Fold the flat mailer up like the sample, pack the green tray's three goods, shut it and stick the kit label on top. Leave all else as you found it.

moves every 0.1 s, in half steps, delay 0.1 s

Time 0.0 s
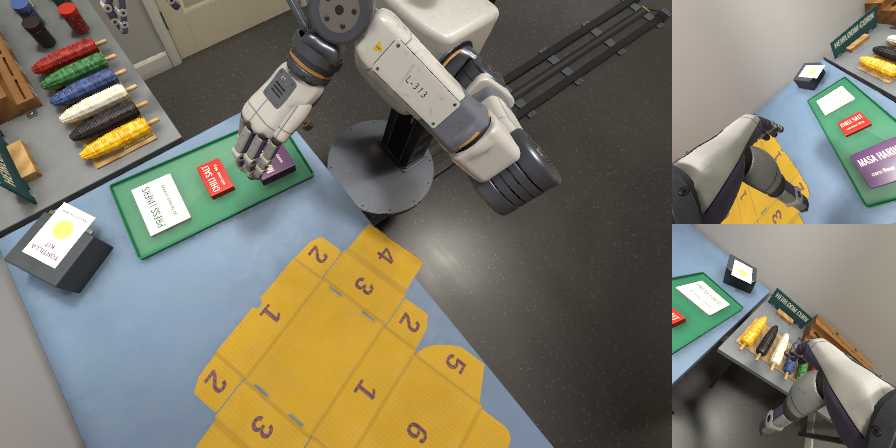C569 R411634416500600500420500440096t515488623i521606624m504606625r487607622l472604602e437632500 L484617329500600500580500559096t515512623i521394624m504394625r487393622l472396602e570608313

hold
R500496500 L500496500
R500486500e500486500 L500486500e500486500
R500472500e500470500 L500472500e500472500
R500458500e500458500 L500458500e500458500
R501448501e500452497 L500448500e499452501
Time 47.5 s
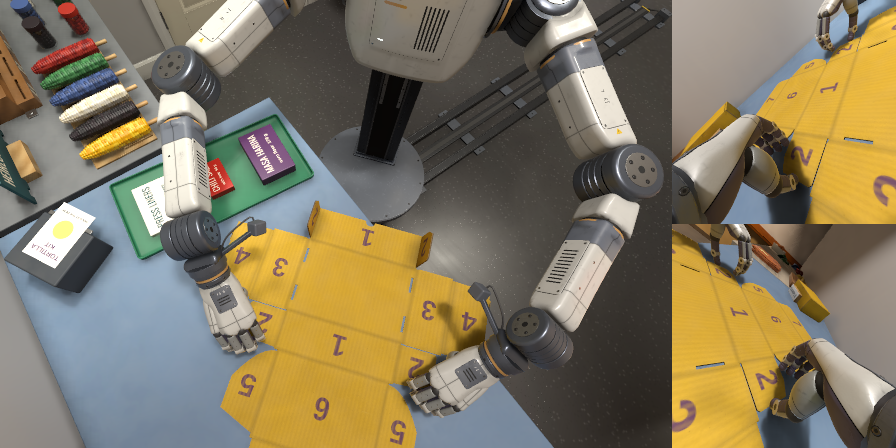C569 R470679266510597480544478413044t511516624i521574625m504575625r487575622l473577609e436637376 L553679242481597489583522550043t511483624i521426625m503426626r487425621l473423609e631630324

Rt506506500 Lt506495500
Rt507507500
Lt507494499
R506502497t508508500 L496502501t507494499
R506496497t509509500 L494496503t508493499
R507488499 L493486501
R509476498t509510499 L491474502t509492499
R511466498t510511499 L487466504t509491499
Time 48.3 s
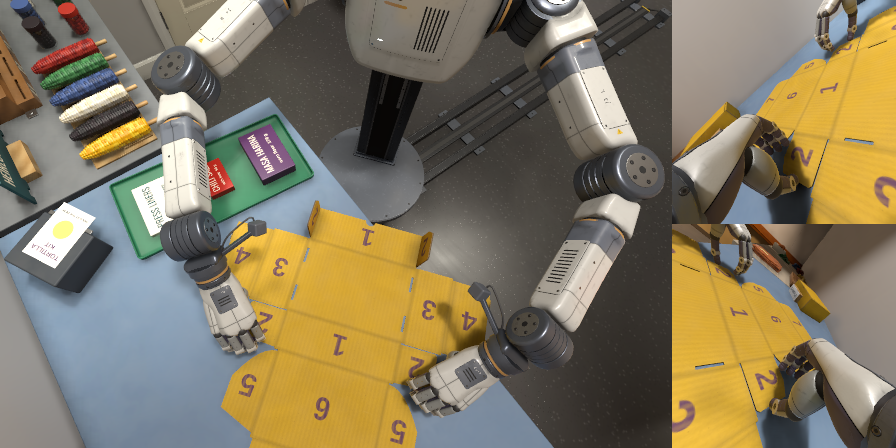C569 R469678266510598480545478413044t512516625i521574625m504575625r487575622l473577609e436636376 L553678242481598489584522550043t512484624i521426625m503426626r487425621l473423609e631629324

R517460495t510511498 L481462506t510490499
R524458494t510512498 L477458507t510489499e497474494
R530460492t511512498 L470460508t511488499
R537464490t511513498e508478485 L466464510t511487499
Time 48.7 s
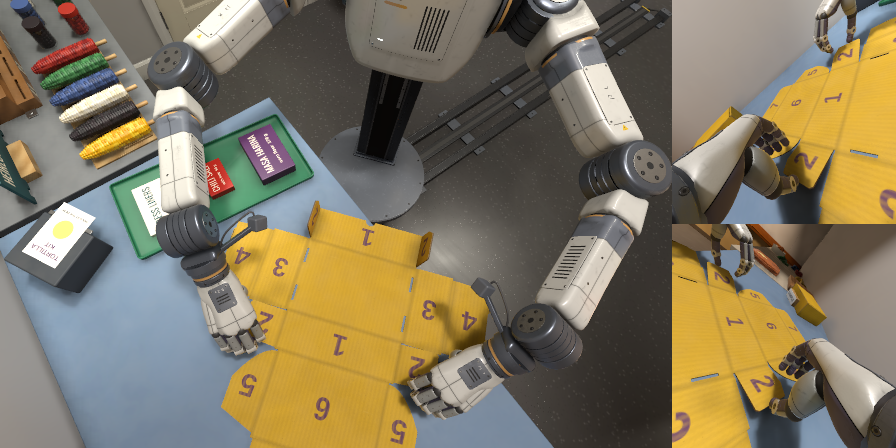C569 R472669265509598480545478413043t513516624i521574625m504575625r487575622l473577609e436632374 L551669243481598488584522550044t513484624i521426625m503426626r487425621l473423609e631624323

R540472488t511513498 L460472512t511487499
R540478488 L460478512t511487499
R517488492 L481488503t510488499
R486496502 L512496492t508492499
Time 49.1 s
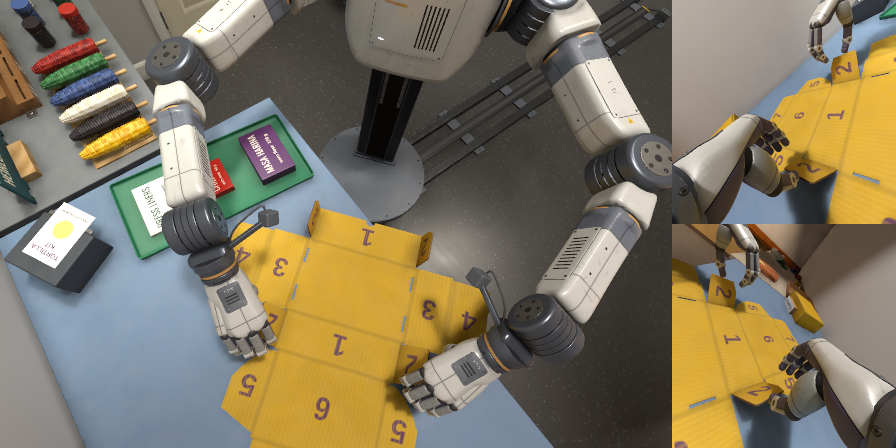C569 R477662264510597480545478413036t518524623i521574625m504575625r487575622l473577609e438629372 L546662245481597488584522550037t516478624i521426625m503426626r487425621l473423609e629621322

R448510512t501501500 L550512481t503497500
R427528521t495494501 L572528478t497504501
R437558520t492491502 L563558483t492509501
R464580511t493492502 L534578490t492509501e507534507
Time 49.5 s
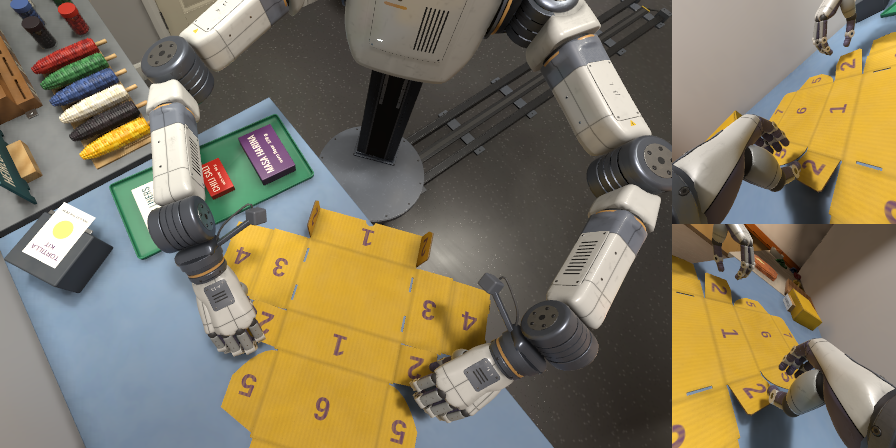C569 R468665267510597480544478413033t521526623i521574625m504575625r487575622l473577609e434632376 L555665242481597489583522550032t522473624i521426625m503426626r487425621l473423609e633625324

R510566496t496495501 L490566501
R542530486e516506485 L458530511
R556486484t499499500e517486477 L444486519
R552460485 L448460517
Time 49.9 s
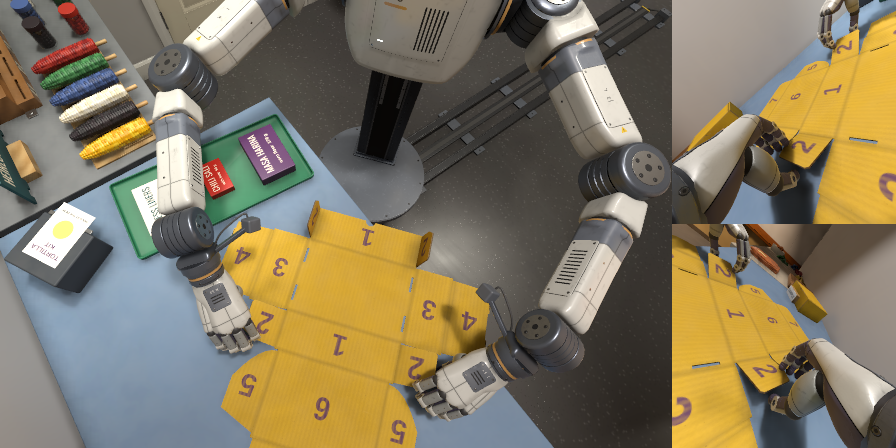C569 R471676266511597480544478413040t516520625i521574625m504575625r487575622l472577609e436635375 L552676243480597489583523550039t515480625i521426625m503426626r487425621l473423609e630627323

R552456485 L450454516
R556464484 L444464516
R559478482 L440478517t500501500
R565488482 L435488518
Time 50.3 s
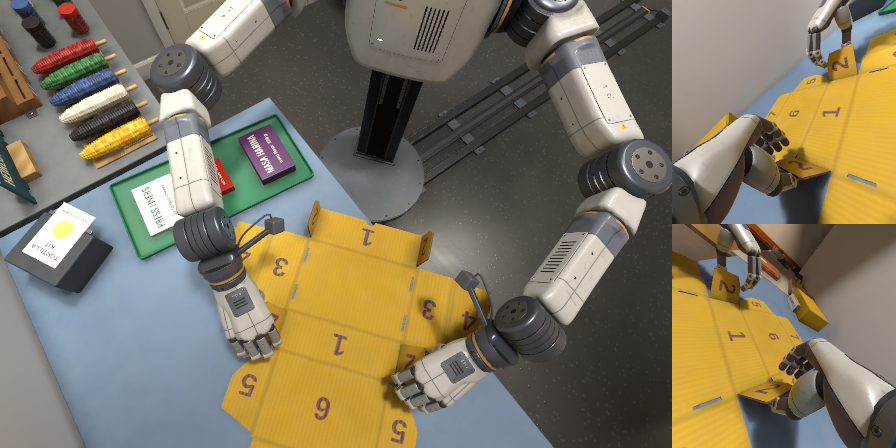C569 R481668263510597480544478413041t515519625i521574625m504575625r487575622l472577609e440631370 L541668246480597489583523550040t515481625i521426625m503426626r487425621l473423609e626623321

R566504480 L434504520
R562518482 L438518518e462500491
R555534483 L446536514t501498499e466504496
R546546485 L454546512t502498499e468514497
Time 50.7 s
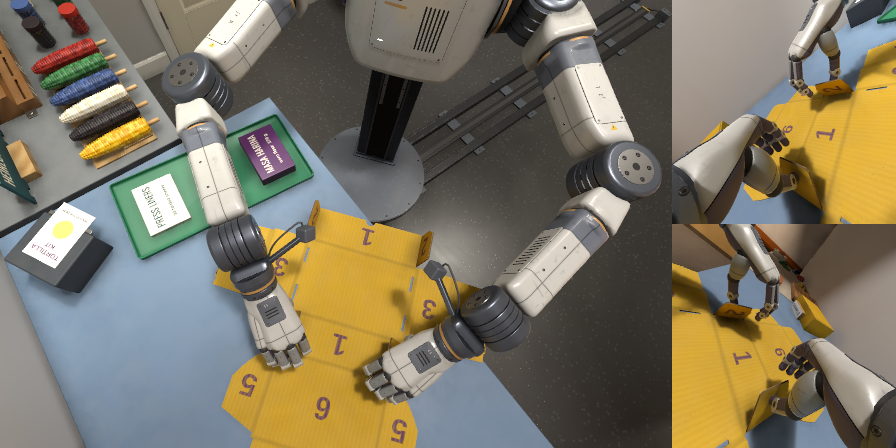C569 R492668260510597480544478413041t514518625i521574625m504575625r487575622l472577609e446632366 L530669249481597489583522550042t514482625i521426625m503426626r487425621l473423609e621623320

R532546490t501502499 L468546510
R519538494 L481538506t502498500
R507522499 L491522502
R503506500t502501500 L499508501
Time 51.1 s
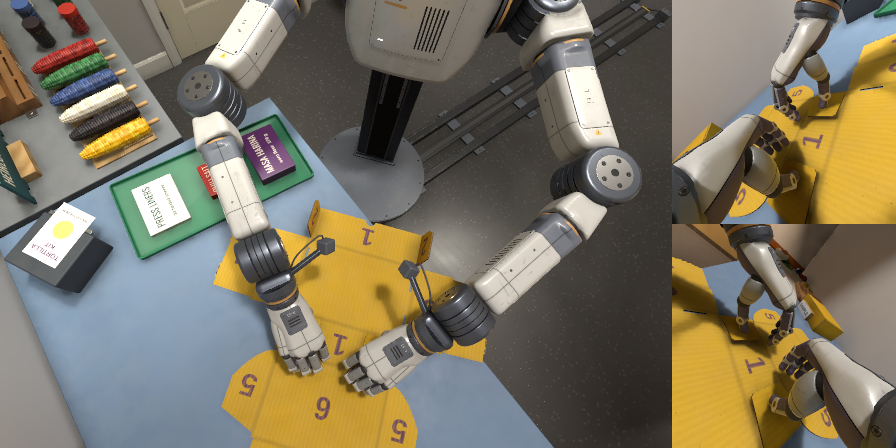C569 R499676257510597480544478413040t514519624i521574625m504575625r487575622l472577609e451635363 L523676251480597489583523550040t515481624i521426625m503426626r487425621l473423609e615626320

R501488499 L499490499
R499466499e492478497 L503468497
R486436502t502500501e480466505 L513438494t502499501
R474420510e474462507 L526420493
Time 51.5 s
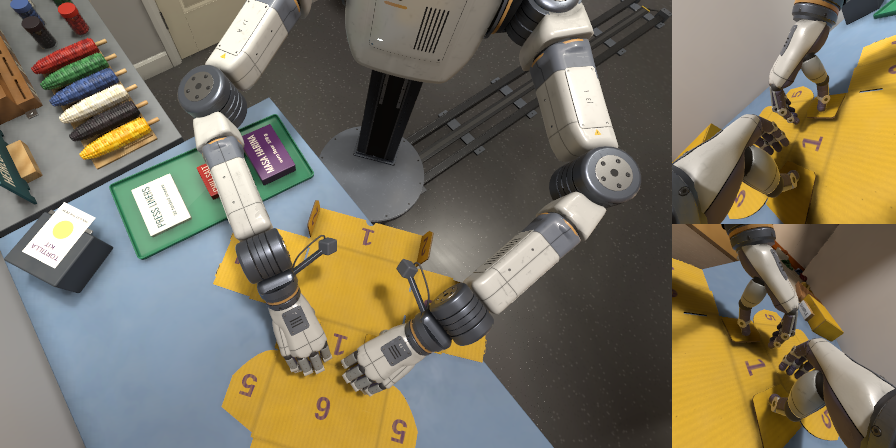C569 R499673257510597480544478413039t516520624i521574625m504575625r487575622l472577609e449632363 L523673251481597489583522550039t516480624i521426625m503426626r487425621l473423609e616623319

R464418514t500499500e471462510 L536416492t500500501
R455428516500498500500t499497500i500503500m500502500r501502500l500503500 L546426491500502500500t499503500i500498500m501497500r500497500l500497500
R440450538500490500500 L571450500500510500500
R428474563500480500500 L596474516500520500500i500498500
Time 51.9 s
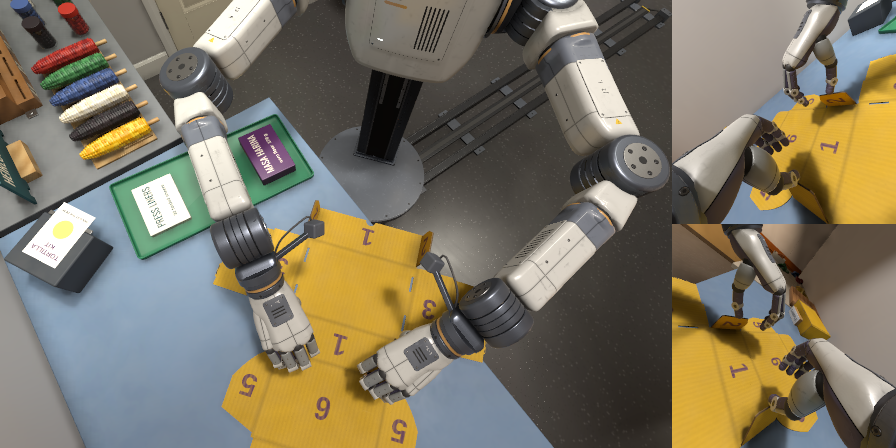C569 R492657260510597480545477414042t516519624i521575625m504576625r487576622l473578609e442626367 L531657249480597489584523549041t516481625i521425625m504425626r487424621l473422609e624617320

R421490580501474499500r500501500 L611490524500526500500t499502500e582512525
R421498583501472499500 L612498528500528500500e577514528
R421510583501470499500 L611508526500528500500e571514530
R420518581500470500500 L609516525501530499500
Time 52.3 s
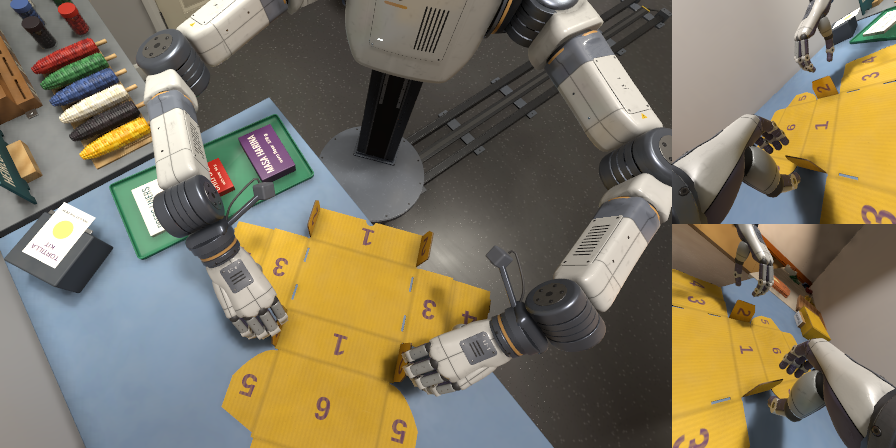C569 R476655276514597482559477423044t516517624i521577625m504577625r488577622l473579609e429628380 L552655254479597491591523534045t515483625i521423625m504423626r487423621l473420609e640620326

R418524580500470500500 L611524524501530499500
R421528577500472500500 L608528523503528500500
R430540569501478499500 L597540520501522501500
R439552561503484500500e478516550 L584552518500518500500
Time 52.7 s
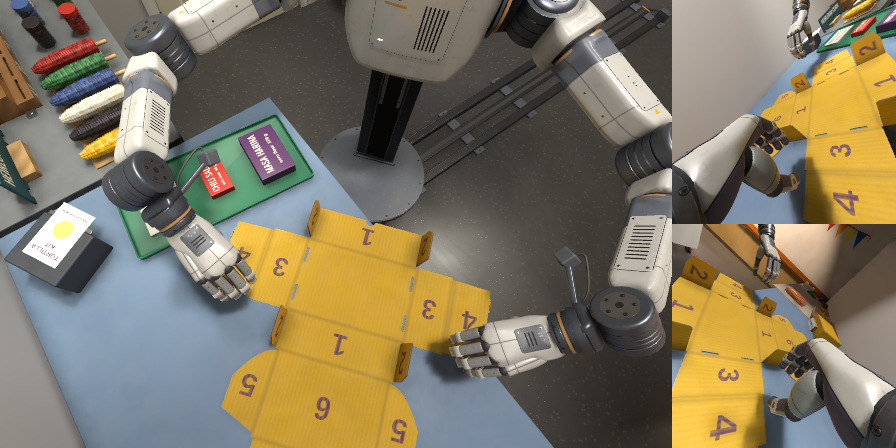C569 R461660291517597484573477436045t516517624i521577625m504577625r488577622l473579609e422633393 L574660259478597496596523516045t515483625i521423625m504423626r487423621l473420609e650624332

R457550542503490500500e485512538 L557550513
R475538523e492506521 L532538506
R491520508 L514522501
R497508503500500500500
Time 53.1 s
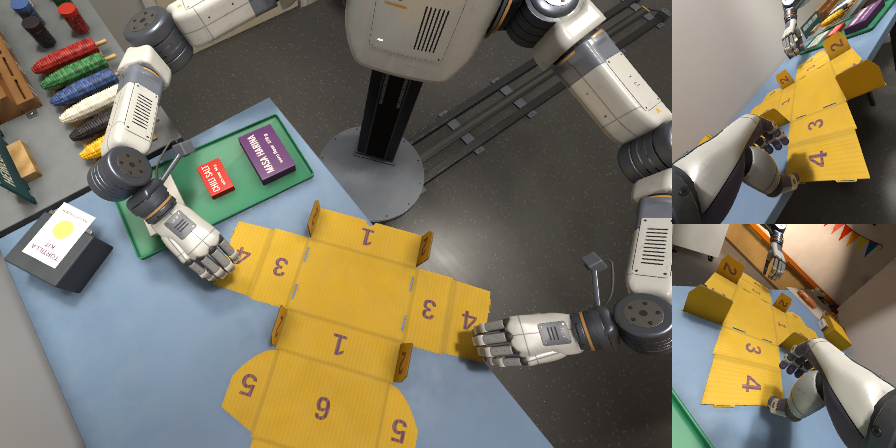C569 R453668299518597486577477440045t516517624i521577625m504577625r488577622l473579609e420634398 L584668262477597497597523510045t515483625i521423625m504423626r487423621l473420609e653627335

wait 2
R500500500
hold
R500504500 L499504501
R501512499 L500512503
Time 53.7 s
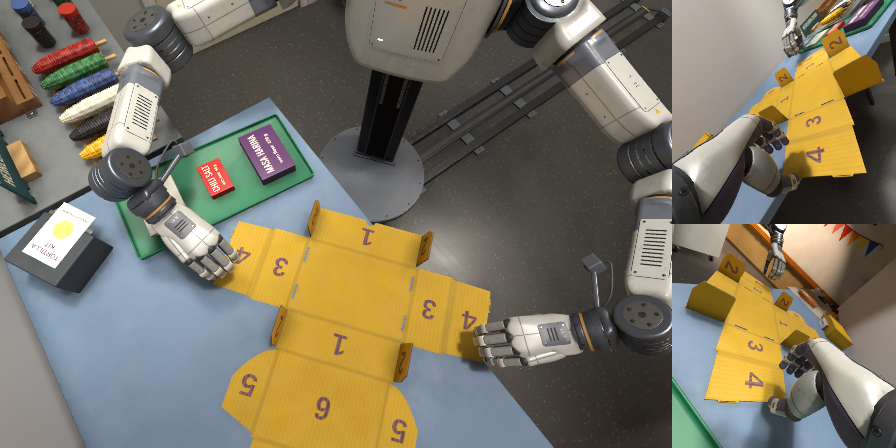C569 R453669299518597486577477440045t516517624i521577625m504577625r488577622l473579609e420634398 L584669262478597497597523511045t515483625i521423625m504423626r487423621l473420609e653628335

R504526499 L501524504
R507538499 L501538504e501508501
R506542500500498500500 L501540504
R503536500 L503536503
